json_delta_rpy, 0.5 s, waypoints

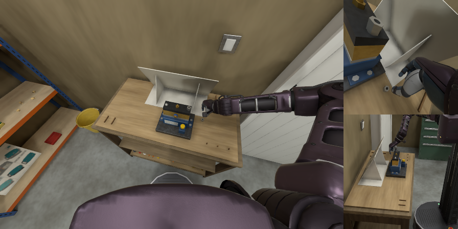R 481 -186 117, 0 0 -100, 98 19 -1, 17, tips 12 18 105, 13 60 105, 6 36 62, -8 34 56, -18 33 50. Base. Head 0 57. Camera 121 -3 653, 54 0 -84, 0 -100 0

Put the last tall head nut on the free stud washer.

{"arm": {"position": {"x": 2.8, "y": -10.9, "z": -56.1}, "rotation": {"roll": 0.2, "pitch": 0.0, "yaw": 11.9}, "thumb": {"thumb_x": 0.1, "thumb_y": 0.0, "thumb_z": 0.0}, "index": {"index_x": -0.8, "index_y": -0.1, "index_z": 0.0}, "middle": {"middle_x": 0.0, "middle_y": 0.0, "middle_z": 0.1}, "little": {"little_x": 0.0, "little_y": 0.0, "little_z": -0.6}}, "base": {"forward": 0.0, "left": 0.1, "turn_left": 0.0}, "head": {"pan": -0.1, "tilt": 0.0}}
